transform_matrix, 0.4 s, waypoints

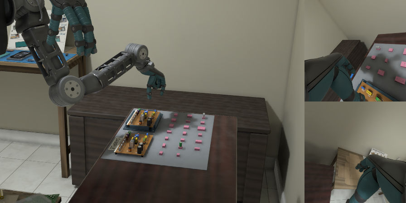R 632 -71 507, 0 0 -100, 100 0 0, 96, tips 15 -12 123, 21 106 124, 4 106 125, -13 107 122. L 237 730 105, 2 -2 -100, -8 -100 1, 39, tips 15 -9 125, 15 -84 125, 7 -43 74, -10 -40 66. Base. Camera 1262 -611 682, -58 74 -34, 78 62 2
right matrix: 0.000 1.000 -0.001 0.632 1.000 0.000 0.001 -0.071 0.001 -0.001 -1.000 0.507; gripper: 0.096; thumb: 0.015 -0.012 0.123; index: 0.021 0.106 0.124; middle: 0.004 0.106 0.125; ring: -0.013 0.107 0.122
left matrix: 0.996 -0.085 0.015 0.237 -0.084 -0.996 -0.016 0.730 0.016 0.015 -1.000 0.105; gripper: 0.039; thumb: 0.015 -0.009 0.125; index: 0.015 -0.084 0.125; middle: 0.007 -0.043 0.074; ring: -0.010 -0.040 0.066
base: 0.000 0.000 0.000

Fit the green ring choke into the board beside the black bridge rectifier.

right matrix: -0.001 1.000 0.000 0.632 1.000 0.001 0.000 -0.071 0.000 0.000 -1.000 0.506
left matrix: 0.798 -0.602 0.010 0.234 -0.602 -0.798 -0.021 0.740 0.020 0.010 -1.000 0.105; index: 0.015 -0.085 0.125; ring: -0.010 -0.041 0.065
base: 0.000 0.001 0.000
